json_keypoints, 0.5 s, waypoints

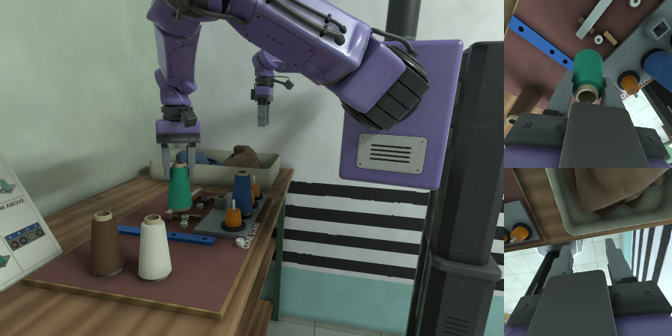R 457 -309 236, 0 0 -100, 18 -98 0, 50. L 487 163 153, -1 1 -100, -76 -65 0, 43. Base. Camera 62 762 341, 37 -90 -23, -92 -38 3
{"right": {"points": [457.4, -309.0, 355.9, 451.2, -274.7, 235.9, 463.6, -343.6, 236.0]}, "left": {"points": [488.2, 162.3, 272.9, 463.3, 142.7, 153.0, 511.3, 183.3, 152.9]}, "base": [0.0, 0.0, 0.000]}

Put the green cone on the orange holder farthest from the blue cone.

{"right": {"points": [457.5, -309.7, 355.9, 451.2, -275.2, 235.9, 463.5, -344.1, 235.9]}, "left": {"points": [470.9, 13.0, 298.5, 448.8, -5.3, 178.5, 492.5, 31.6, 178.5]}}
